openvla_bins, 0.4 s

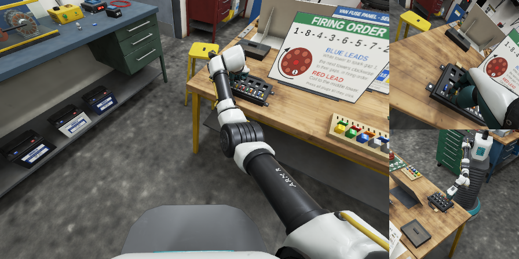R 192 -233 753, 3 53 85, 54 -72 43, 0, tips 15 38 124, 16 54 125, 6 44 74, -10 40 66, -21 39 60. Base. Camera 531, 0 -59 -81

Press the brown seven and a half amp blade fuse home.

129 120 121 128 128 128 0 128 128 128 128 129 128 128 128 128 128 128 128 128 128 128 128 128 128
